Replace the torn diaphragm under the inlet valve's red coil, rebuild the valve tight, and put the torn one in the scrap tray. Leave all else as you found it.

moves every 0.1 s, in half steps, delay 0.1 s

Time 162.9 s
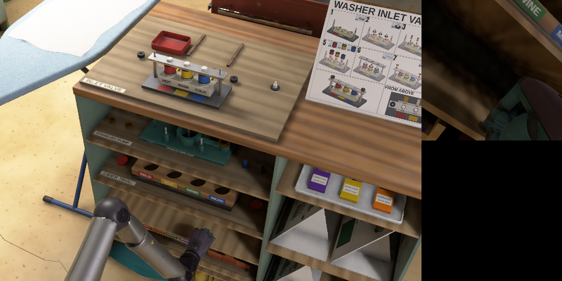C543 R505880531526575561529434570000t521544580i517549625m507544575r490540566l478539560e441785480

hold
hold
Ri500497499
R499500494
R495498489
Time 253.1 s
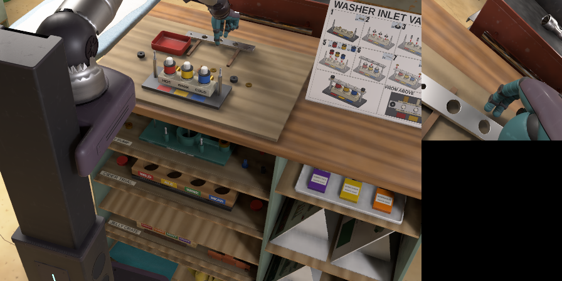C543 R517732626500600500535500594037t515521624i524572626m507573625r490540566l479539560e463625549

R500506497t500503500i500494500m500495500
Rt500503500i500494500m500495500
Rt500501500i500499499m500495500
Rt499500500i499498499m499500500
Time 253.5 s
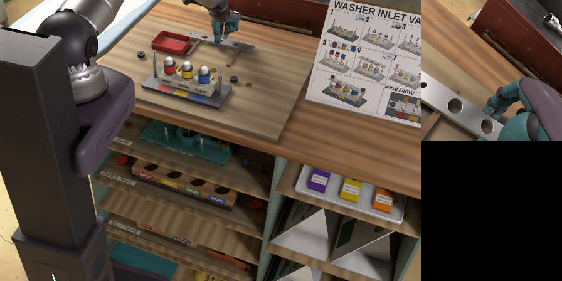C543 R517733627500600500535500594030t515522625i524567626m507567626r490540566l479539560e463626549

Rt500508499i499494499m500498499r500500499l500500499
Rt501517496i499490498m500494497r500500497l501500497
Rt502523494i499488497m500490496
R500496497r500500497
R500492497t502522494i498487496m499490497r500500497l501500498
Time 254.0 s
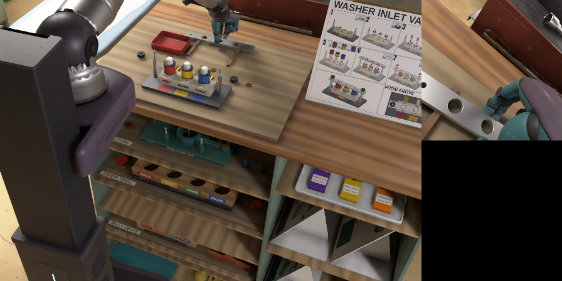C543 R517733626500600500535500594027t515524624i524566626m507566625r490540563l479539557e463626549

R499482494l501500498
R495464486r500500497l500500498
R490450470500502500500r500501497l500500498e499436487
R479444447
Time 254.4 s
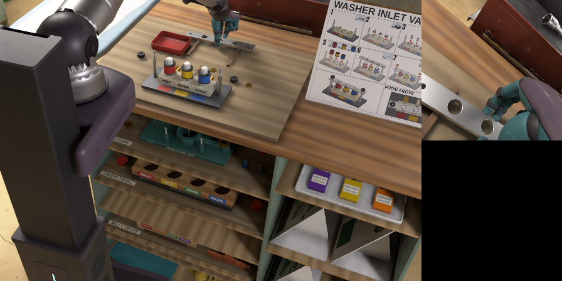C543 R516732626500600500535500594027t515524624i524566625m506566625r490540560l479539555e463624549

R471446424r500501498l500501498
R461452407
R456456398e552388429
R453458396499500502500r500501499l500501499e525400439
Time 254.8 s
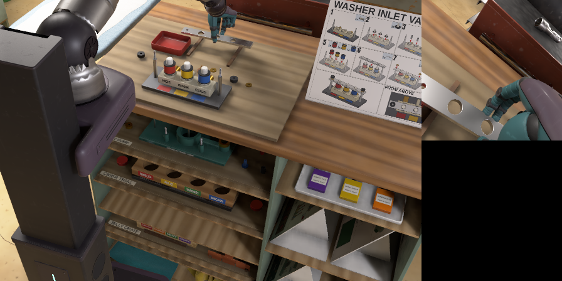C543 R512723615500600500536500593027t515524624i524566625m506566625r490541558l478540553e469603540

R453460396e484414458
R452460393e444426479
R448458385500502500500r500501499l500501499e423428483
R446452374e419426478
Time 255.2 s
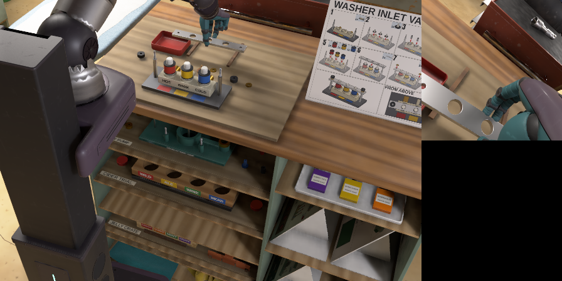C543 R505716599500600500536500593027t515524624i524566625m506566625r490542557l478541552e463590535

R447448367
R447448367
R450454376500502500500
R456466391
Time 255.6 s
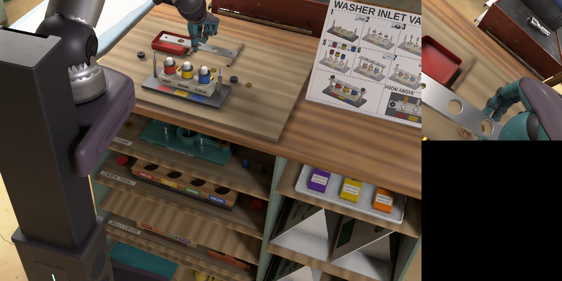C543 R498709581500600500537500593027t515524624i524566625m506566625r490542556l478542551e454581531

R467482414
R475496437
R486502462
R493502480
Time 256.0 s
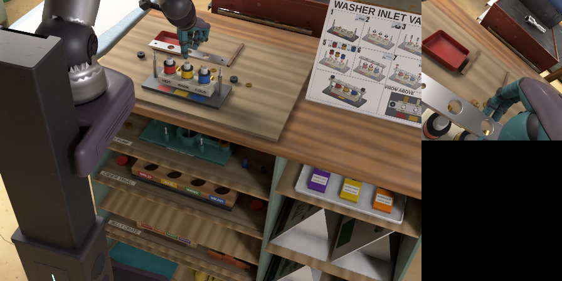C543 R492706566500600501538499592027t515524624i524566625m506566625r490542556l478542551e448575527

hold
hold
hold
hold
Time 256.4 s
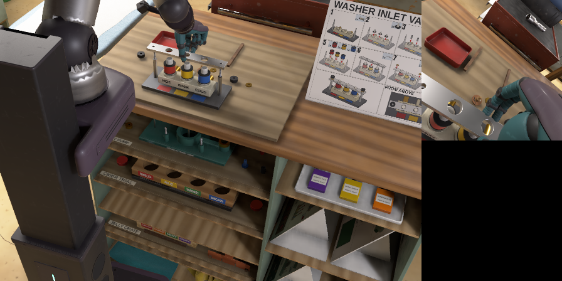C543 R491706564500600500538500593027t515524624i524566625m506566625r490542556l478542551e448575527

R501502498500502500500
R503504500497502500500
R502508501
R502512501
R501514498e493516517
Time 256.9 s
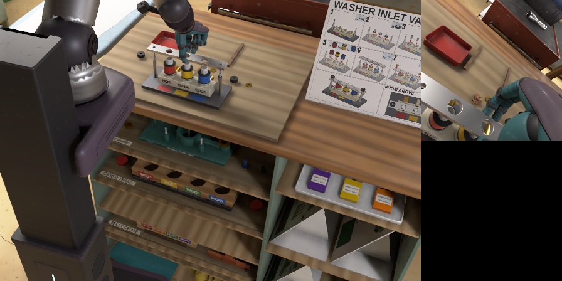C543 R491707564500600499539501592027t515524624i524566625m506566625r490542556l478542551e448576528

R500514497e493518517
R500512497e493518517
R500512497e498514513
R501512498e501514513
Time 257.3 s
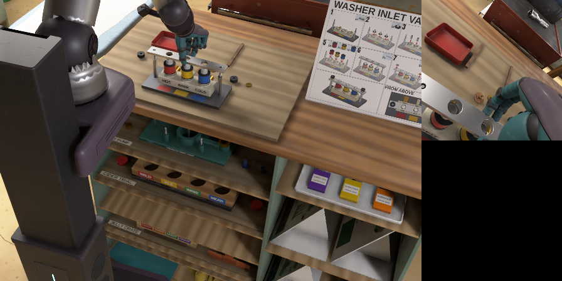C543 R491710564500600499539501592027t515524624i524566625m506566625r490542556l478542551e447578530

R501514498e502514514
R500514497e501514513
R500512497t503523494i498488497r499501500
R500512497
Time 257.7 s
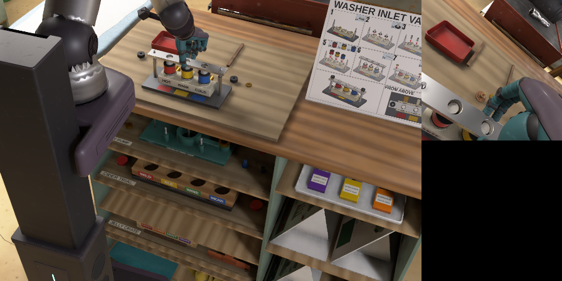C543 R491712564500600499539501592027t515524624i524566625m506566625r490542556l478542551e447580532

R501512498
R501514498
R501512498
R500510497
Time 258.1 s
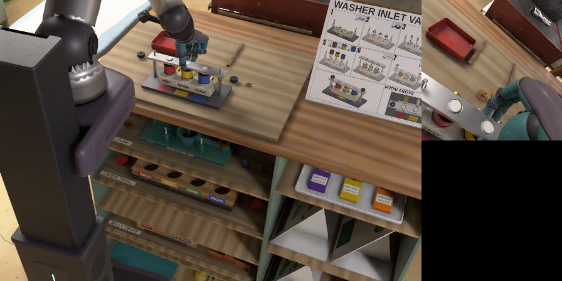C543 R491714564500600499539501592027t515524625i524566626m506566625r490543556l478542551e447583534

R500506497
hold
hold
Rt502517495i499490497m500493497
Rt501506499i500497499m500498499
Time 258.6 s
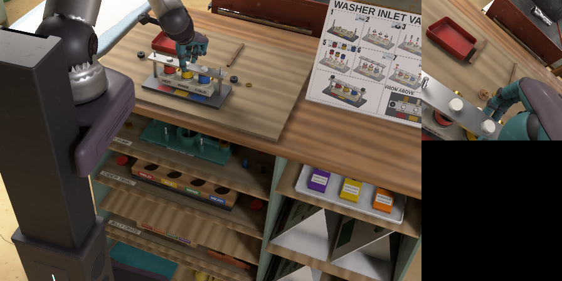C543 R491715564500600499539501592027t515524625i524566626m506566625r490543556l478542551e447583534

Rt500499500i500501500m500501500
Rt500497500i500503500m500503500
Rt500495500i500505500m500505500
Rt500495500i499508500m500507500r500498503l501498502
Rt500498500i500505500m500504500r500499503l500499503
Rt500501499r500498506l501498505
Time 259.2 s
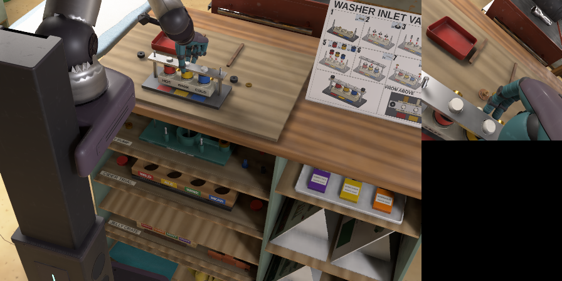C543 R491715564500600499539501592040t515518625i524573626m506573625r490542558l478541552e447584535

R501496498t500498499i500503499m500504500r500500504l500499503
R500472497t500497500l501498503
R500450497r500500502l501499503
R501450496i500501500r500500502
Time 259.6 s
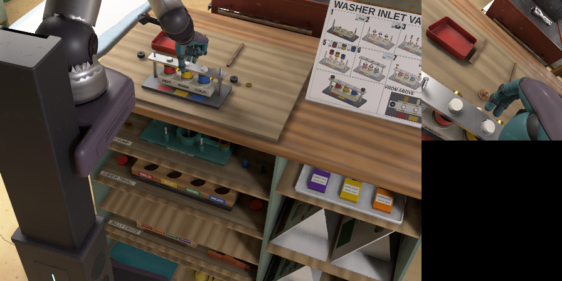C543 R491714564500600499539501592045t515517624i524576625m506577625r490541562l478539557e447581532

Rr500500502
R501486498r500500502l500500501
hold
Rr500499501
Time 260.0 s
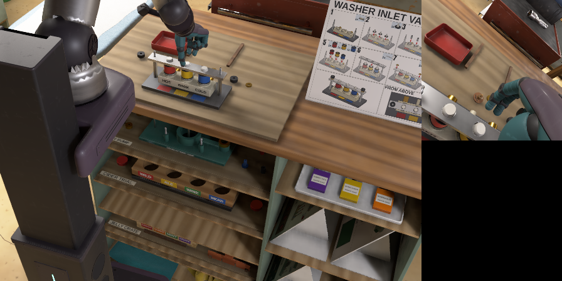C543 R491709564500600499539501592047t515516624i524577625m506577625r490541565l479539559e447577529

Rr500499501
hold
Rt500497500i499505501m500496498
Rt500489501i497514502m499480488
Rt500479500i495522500m499472472
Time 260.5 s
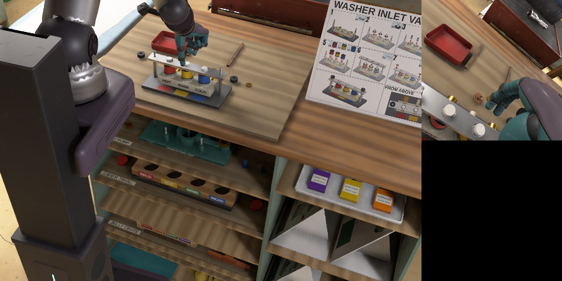C543 R491708564500600499539501592050t515512625i523583626m506570622r490540566l478538559e447577529

Rt500476499i494522498m500472458
Rt500482498i494515497m501486464
Rm501495479
Rm500499492
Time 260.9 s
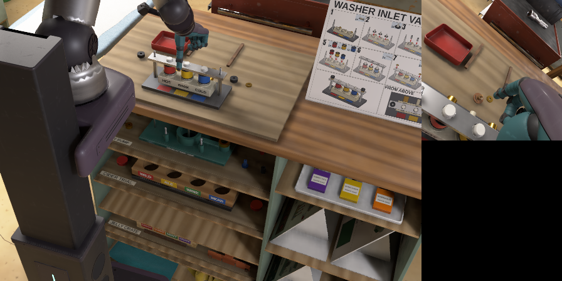C543 R491708564500600499539501592071t515489623i515605624m506544577r490540566l478538559e447577529

Rm500500497
R501498498t500505501i500495501
R508498506500494500500t500516501i500488501
R517498517500488500500t500516500i500488501
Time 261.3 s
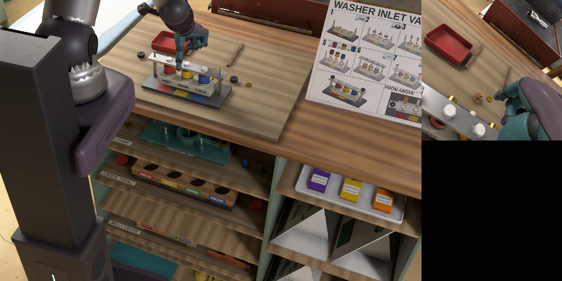C543 R491708564500600499539501592066t515491624i515600626m506544575r490540566l478538559e447577529

R530498534502480501500t500513496i500492499
R538498546502472501500t500510490i500491490
R547498552502466501500t501511484i500489484e561518498
R550498554501464498500t501509486i501490483
